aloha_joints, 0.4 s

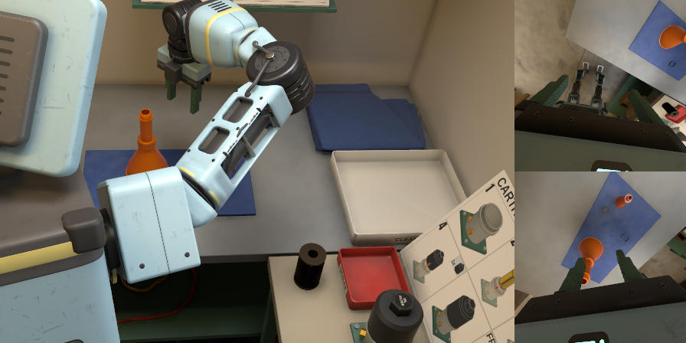R joints -27 124 38 88 114 -77 77, 509 -443 223, 0 1 -100, -85 -53 -1, 57. L joints 126 3 -67 94 -73 112 -83, 364 -39 381, 0 0 -100, 0 -100 0, 110. Torso joints 452. Base. Camera -547 -108 1129, 63 -32 -71, -37 -93 9
[2.197, 0.061, -1.169, 1.638, -1.266, 1.952, -1.452, 1.00, -0.465, 2.165, 0.671, 1.533, 1.988, -1.343, 1.345, 0.52, 0.452, 0.000, 0.000, 0.000]

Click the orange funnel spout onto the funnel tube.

[2.196, 0.061, -1.170, 1.638, -1.266, 1.952, -1.453, 1.00, -0.495, 2.034, 0.595, 1.437, 1.927, -1.306, 1.340, 0.55, 0.452, 0.000, 0.000, 0.000]
